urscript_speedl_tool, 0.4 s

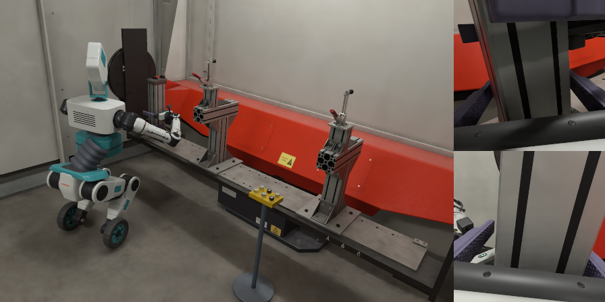R -527 819 2514, -84 -1 55, 55 0 84, 128. L -451 912 2507, 93 -3 36, 36 0 -93, 128. Base. Camera 1043, 3 41 91, 100 -7 0

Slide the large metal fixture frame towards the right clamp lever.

speedl(in_tool([-0.001, -0.010, 0.001, 0.00, 0.00, 0.00]), a=5) # right
rq_move(0) # right
speedl(in_tool([0.001, 0.007, -0.008, 0.00, 0.00, 0.00]), a=5) # left
rq_move(0) # left
set_base([0.000, 0.000, 0.000])
